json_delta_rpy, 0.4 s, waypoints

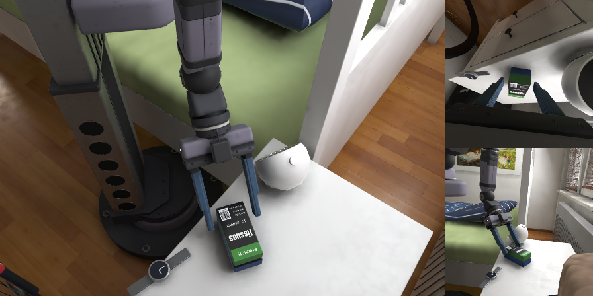R 214 -430 704, 13 -64 -76, 98 19 0, 81. Camera 163 -756 1391, 6 58 -81, 99 -12 -1

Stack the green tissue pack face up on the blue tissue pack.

{"arm": {"position": {"x": -2.7, "y": 10.6, "z": 86.0}, "rotation": {"roll": -2.2, "pitch": -0.5, "yaw": 0.0}}}
